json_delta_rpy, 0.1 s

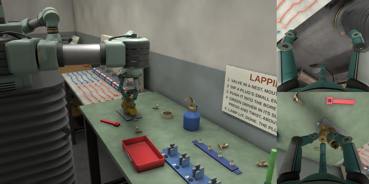R 498 -51 114, 0 0 -100, -6 100 0, 28, tips 0 -22 147, 19 11 147, -19 11 147. L 248 409 221, 0 0 -100, 0 -100 0, 142, tips 0 82 147, 71 -41 147, -71 -41 147. Base. Camera 104 -958 468, 40 86 -32, 90 -43 -3

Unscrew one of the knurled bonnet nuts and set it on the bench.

{"right": {"position": {"x": 0.1, "y": 0.1, "z": -1.8}, "rotation": {"roll": 0.1, "pitch": 0.1, "yaw": -10.6}, "grip": 0.19}}
